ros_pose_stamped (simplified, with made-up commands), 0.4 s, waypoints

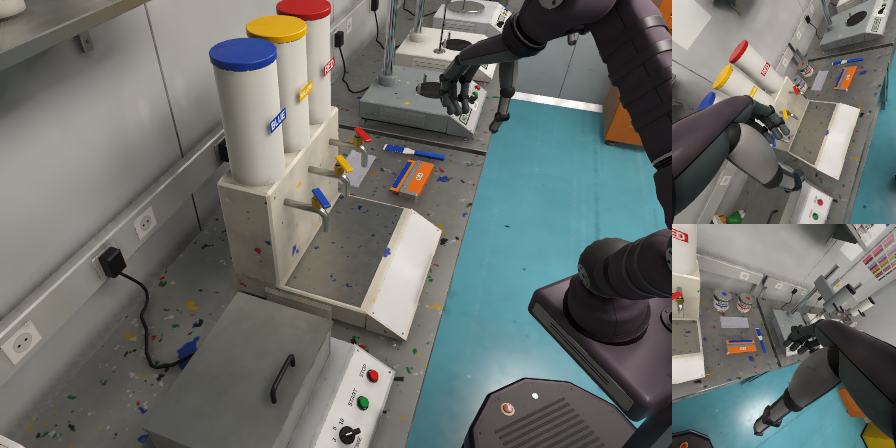R 484 70 1455, 0 0 -100, 100 0 0, 114, tips 15 -24 137, 21 109 141, 4 109 141, -13 110 136, -28 111 118. L 263 418 1434, -2 7 -100, -99 -13 1, 58, tips 15 -6 140, 21 -78 141, 4 -79 141, -12 -79 136, -27 -81 121. Camera -318 940 1839, 69 -31 -66, -41 -91 0
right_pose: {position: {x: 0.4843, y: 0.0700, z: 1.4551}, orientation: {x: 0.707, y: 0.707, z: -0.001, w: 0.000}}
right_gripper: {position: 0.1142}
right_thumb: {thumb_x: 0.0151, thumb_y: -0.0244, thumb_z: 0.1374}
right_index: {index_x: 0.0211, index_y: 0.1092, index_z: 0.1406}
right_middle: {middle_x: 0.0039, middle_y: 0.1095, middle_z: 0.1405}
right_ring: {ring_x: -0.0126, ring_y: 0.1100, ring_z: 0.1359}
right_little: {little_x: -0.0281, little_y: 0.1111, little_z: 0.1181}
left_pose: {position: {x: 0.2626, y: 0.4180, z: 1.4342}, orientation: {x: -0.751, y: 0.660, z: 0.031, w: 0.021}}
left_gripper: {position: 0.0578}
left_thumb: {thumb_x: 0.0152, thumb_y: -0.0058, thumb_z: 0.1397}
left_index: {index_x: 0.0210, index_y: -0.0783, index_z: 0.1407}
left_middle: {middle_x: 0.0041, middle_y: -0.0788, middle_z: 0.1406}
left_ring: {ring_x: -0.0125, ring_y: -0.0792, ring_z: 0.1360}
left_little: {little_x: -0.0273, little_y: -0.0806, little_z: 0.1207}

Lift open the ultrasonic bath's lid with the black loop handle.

right_pose: {position: {x: 0.4842, y: 0.0700, z: 1.4552}, orientation: {x: 0.707, y: 0.707, z: 0.000, w: 0.000}}
left_pose: {position: {x: 0.2633, y: 0.5032, z: 1.3628}, orientation: {x: -0.799, y: 0.594, z: 0.075, w: 0.057}}
left_gripper: {position: 0.0382}
left_thumb: {thumb_x: 0.0153, thumb_y: -0.0152, thumb_z: 0.1398}
left_index: {index_x: 0.0210, index_y: -0.0667, index_z: 0.1407}
left_middle: {middle_x: 0.0041, middle_y: -0.0679, middle_z: 0.1406}
left_ring: {ring_x: -0.0125, ring_y: -0.0677, ring_z: 0.1360}
left_little: {little_x: -0.0273, little_y: -0.0699, little_z: 0.1207}
